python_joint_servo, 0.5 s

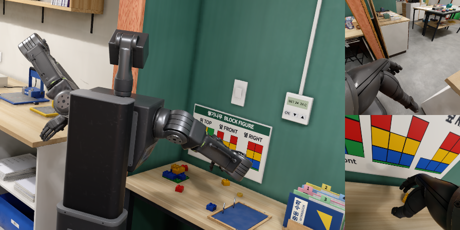R joints 45 45 -55 89 22 -68 99, 626 -286 72, 29 25 -92, 65 -76 0, 47, tips 12 9 104, 20 68 105, 5 69 105, -8 34 55, -18 33 50. L joints -24 130 -4 144 -99 81 51, 289 415 196, 42 40 -82, 85 -48 21, 81, tips 13 10 103, 18 -89 104, 3 -89 105, -11 -90 102, -24 -88 86. Torso joints 704. Base. Camera -1241 -542 790, 93 26 -25, 29 -95 12
right.servo_j([0.777, 0.783, -0.952, 1.558, 0.385, -1.179, 1.735])
right.gripper.move(0.047)
right.move_thumb(0.012, 0.009, 0.104)
right.move_index(0.020, 0.068, 0.105)
right.move_middle(0.005, 0.069, 0.105)
right.move_ring(-0.008, 0.034, 0.055)
right.move_little(-0.018, 0.033, 0.050)
left.servo_j([-0.414, 2.268, -0.074, 2.514, -1.733, 1.408, 0.894])
left.gripper.move(0.081)
left.move_thumb(0.013, 0.010, 0.103)
left.move_index(0.018, -0.089, 0.104)
left.move_middle(0.003, -0.089, 0.105)
left.move_ring(-0.011, -0.090, 0.102)
left.move_little(-0.024, -0.088, 0.086)
torso.move(0.704)
base.move(0.000, 0.000, 0.000)

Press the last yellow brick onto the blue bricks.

right.servo_j([0.746, 0.786, -0.919, 1.435, 0.343, -1.156, 1.809])
right.move_index(0.020, 0.069, 0.105)
